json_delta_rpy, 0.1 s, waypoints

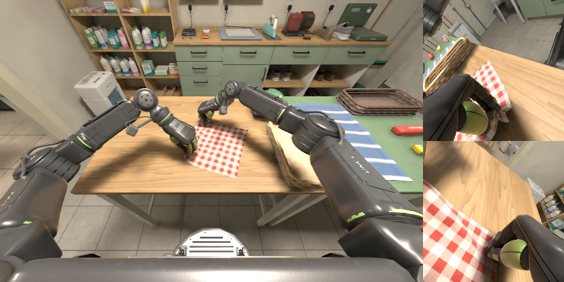R 597 25 15, 3 5 -100, 29 95 5, 0, tips 14 49 124, 22 52 126, 4 50 125, -13 47 121, -27 49 109. L 414 95 40, -2 -7 -100, 38 92 -7, 0, tips 13 -48 120, 19 -56 126, 4 -53 124, -13 -49 122, -28 -51 109. Base. Head 0 50. Camera 100 1 479, 64 0 -77, 0 -100 0

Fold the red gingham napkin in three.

{"right": {"position": {"x": 0.0, "y": -0.3, "z": -0.1}, "rotation": {"roll": -0.6, "pitch": 0.3, "yaw": -0.4}, "thumb": {"thumb_x": 5.4, "thumb_y": 33.4, "thumb_z": -18.5}, "index": {"index_x": -3.2, "index_y": -21.7, "index_z": -10.1}, "middle": {"middle_x": 0.7, "middle_y": -9.1, "middle_z": -4.8}, "ring": {"ring_x": 0.0, "ring_y": 0.2, "ring_z": -0.3}, "little": {"little_x": -0.7, "little_y": -0.2, "little_z": 0.3}}, "left": {"position": {"x": 0.2, "y": 0.1, "z": -0.5}, "rotation": {"roll": 0.5, "pitch": -0.1, "yaw": 0.2}, "thumb": {"thumb_x": 5.5, "thumb_y": -23.0, "thumb_z": -13.0}, "index": {"index_x": 0.9, "index_y": 20.3, "index_z": -9.2}, "middle": {"middle_x": 0.8, "middle_y": 7.1, "middle_z": -3.2}, "ring": {"ring_x": 0.0, "ring_y": -0.8, "ring_z": 0.0}, "little": {"little_x": 0.2, "little_y": -0.9, "little_z": 0.0}}, "base": {"forward": -0.4, "left": 0.1, "turn_left": 0.0}, "head": {"pan": 0.2, "tilt": 0.0}}
